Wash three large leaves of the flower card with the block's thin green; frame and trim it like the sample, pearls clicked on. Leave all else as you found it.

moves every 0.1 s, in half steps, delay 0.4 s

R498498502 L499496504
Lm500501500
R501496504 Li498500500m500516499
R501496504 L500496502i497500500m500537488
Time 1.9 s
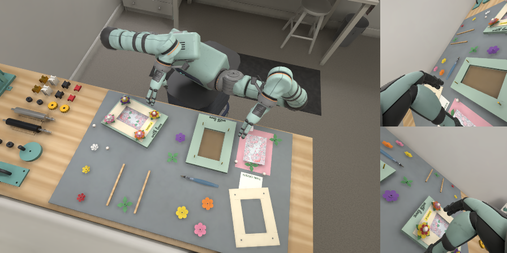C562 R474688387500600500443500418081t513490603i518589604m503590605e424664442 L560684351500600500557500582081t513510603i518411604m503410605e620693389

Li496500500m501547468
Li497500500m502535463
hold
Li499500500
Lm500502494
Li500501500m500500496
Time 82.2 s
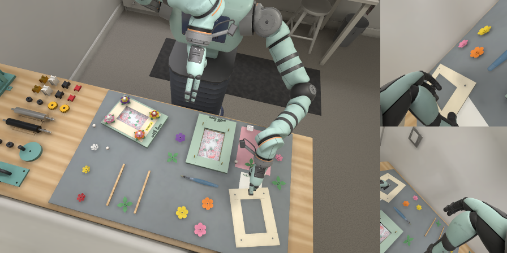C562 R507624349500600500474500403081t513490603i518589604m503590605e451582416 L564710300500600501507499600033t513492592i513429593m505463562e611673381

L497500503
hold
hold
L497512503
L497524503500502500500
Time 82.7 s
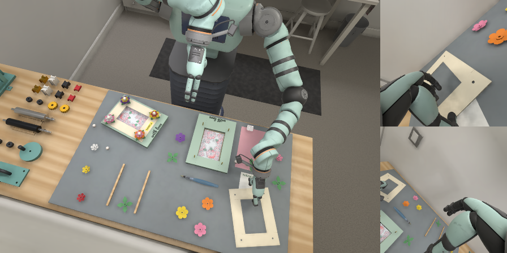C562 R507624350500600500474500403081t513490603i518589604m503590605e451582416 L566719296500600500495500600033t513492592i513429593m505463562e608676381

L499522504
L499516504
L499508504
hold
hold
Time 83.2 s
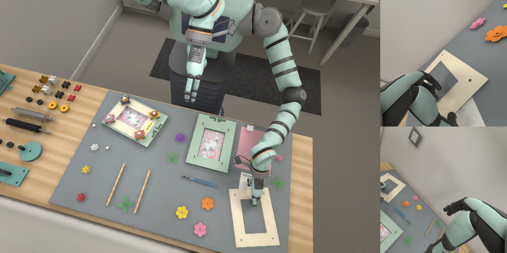C562 R507624349500600500474500403081t513490603i518589604m503590605e451582416 L565723296500600500496500600033t513492592i513429593m505463562e607678381

hold
Lt501495499i501505499
L500500502
hold
Lt500495500i500505500
Lt500495500i500505500
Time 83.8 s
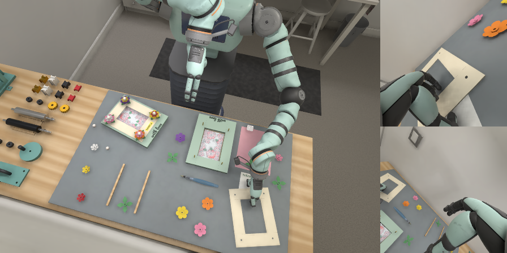C562 R507624350500600500474500403081t513490603i518589604m503590605e451582416 L565725296500600500496500600032t513491592i513430592m505463562e607678381

Li500505500
Lt500501500i500501500
Lt500498499i501504499m500500499
Lm500500497
Lt500496499
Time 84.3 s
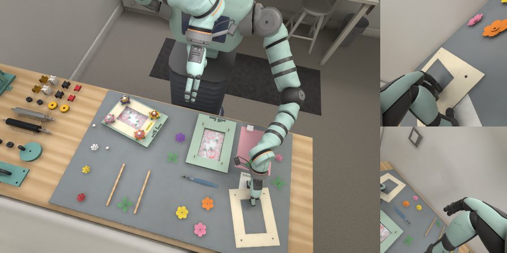C562 R507624350500600500474500403081t513490603i518589604m503590605e451582416 L565726296500600500496500600024t513486591i513436591m505463562e606678381

L499496504i500504499m500500497
L499494504m500500498
L498492501m500500498
L498488501
L500482502t500495499i501505499m500500498
L500474502t500494499i501506499
L499450504i501507498m500500498
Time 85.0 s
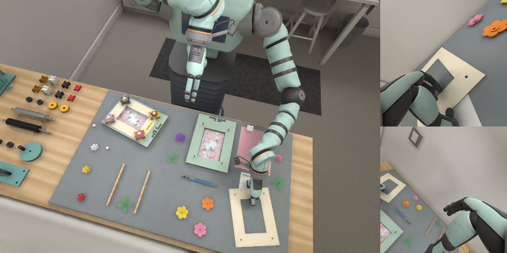C562 R507624349500600500474500403081t513490603i518589604m503590605e451582416 L565725296500600500496500600023t513486591i513436591m505463558e607678381

L496428509t501493499i501508498
L484426531500504500500t501494498i501506498m500499498
L471434559500508500500t501494499i501505499
L458458584500510498500t500500501i500502502m500500507
L469484565502508499500t500500502i500502503m500501508
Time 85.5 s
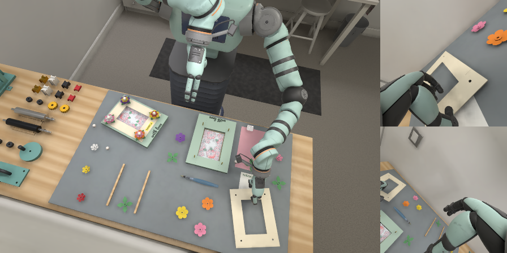C562 R507624349500600500474500403081t513490603i518589604m503590605e451582416 L565715296500600500496500600015t514481590i514443590m505463556e609675380

L487496526502504500500t500499501i500503502
Lt500496500i500504500
Lt500495500i500505500
Li500505500
Lt500497500i500505500
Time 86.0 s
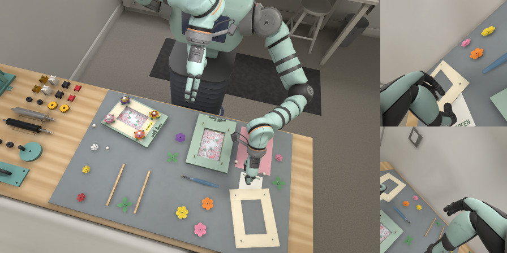C562 R507623350500600500474500403081t513490603i518589604m503590605e451582416 L558706310501600500503500600009t514477591i515447592m505464562e614675383

Lt500498500i500505500
Lt500497500i501505500
Lt500496500
L500496500500498500500t500500499i499495500
L501498480500486500500t500507500i498488499
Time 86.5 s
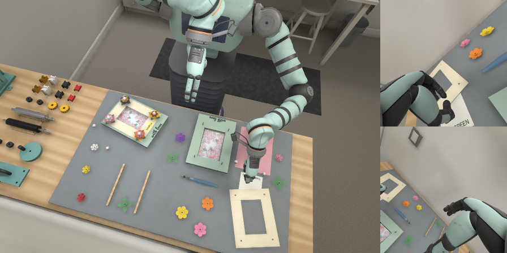C562 R507624350500600500474500403081t513490603i518589604m503590605e451582416 L558706310500600500503500600000t514472591i516454592m505464562e614675383

L504504458500472500500t499513500i498485499
L505524437498460500500t499516501i498484500
L508542426498454500500t499516502i498483501
L505550448498468500500t499511501
L500548482498486500500
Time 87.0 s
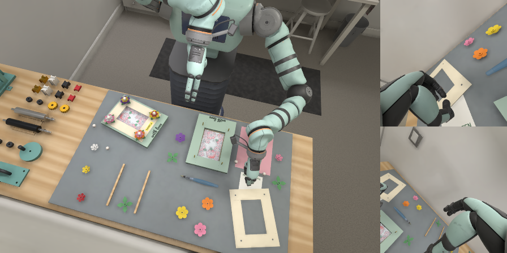C562 R507624350500600500474500403081t513490603i518589604m503590605e451582416 L559707305500600501492499600008t514476591i515447591m505464562e610675381

L502530499
hold
L499498504t500501500
hold
hold
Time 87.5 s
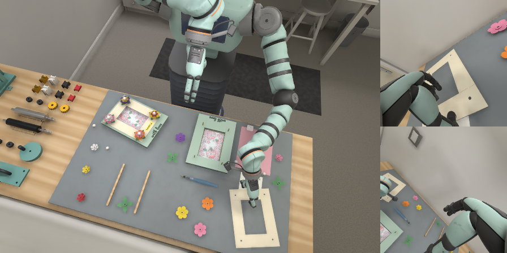C562 R507624349500600500474500403081t513490603i518589604m503590605e451582416 L560719294500600500468500595032t513491592i513430592m505464562e598677377

hold
L501476504500502500500
L505456505500506500500
L513450507500520500500
L518460509500534500500
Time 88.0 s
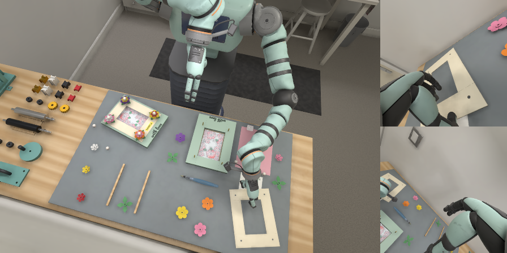C562 R507624349500600500474500403081t513490603i518589604m503590605e451582416 L560719294500600500469500595033t513492592i513430592m505464562e598677377

L523496508500536500500
L519530507500530500500
L511540505500516500500
L501534504500506500500
L497518503
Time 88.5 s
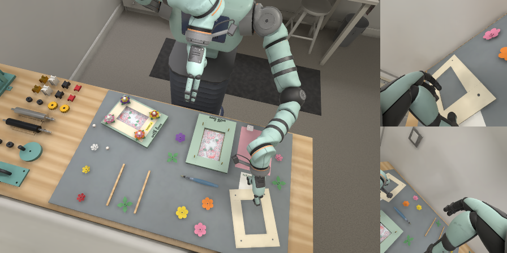C562 R507624350500600500474500403081t513490603i518589604m503590605e451582416 L565712295500600500490500599033t513492592i513430592m505464562e606674379

hold
hold
hold
L500512502
L500526502
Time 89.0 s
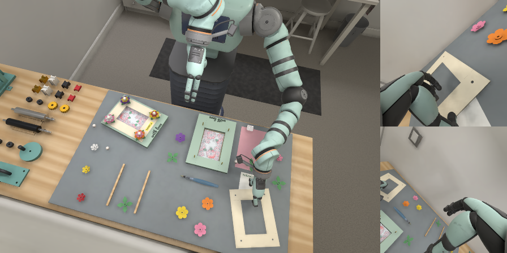C562 R507624349500600500474500403081t513490603i518589604m503590605e451582416 L566720295500600500497500600033t513492592i513430592m505464562e607676381

L499524504
L499516504
hold
hold
L500500502t500497499i500503499
Lt500495499i500505499
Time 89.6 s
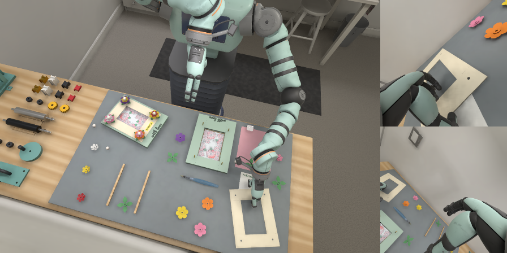C562 R507624349500600500474500403081t513490603i518589604m503590605e451582416 L566725295500600500497500600033t513492592i513430592m505464562e606678381

hold
Li500505500
Lt501495499i501505500
Lt501495500i501505500
Lt500497500i500502500
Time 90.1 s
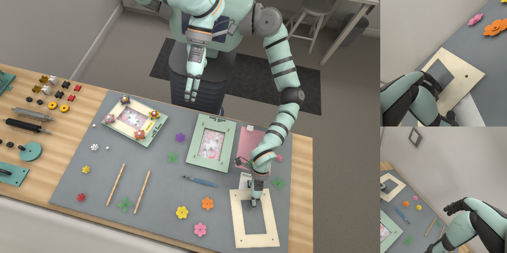C562 R507624350500600500474500403081t513490603i518589604m503590605e451582416 L566726295500600500497500600027t513489591i513433591m505464562e606678381

Lt500499500i500503500m500500499
Lt500498499i501504499m500500498
Lt500497499i501505499m500500497
L497496503t500496499m500500497
L497494503
L500492502
L500488502m500500498
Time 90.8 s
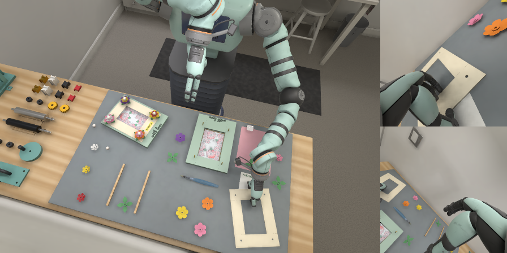C562 R507624350500600500474500403081t513490603i518589604m503590605e451582416 L566725295500600500497500600023t513486591i514437591m505463561e606678381

L499482504t500495499i500506498
L499474504
L498450501t500494499i501508498m500500498e507478489
L496428507
L484424533498502500500t501493498i501506498m500500498
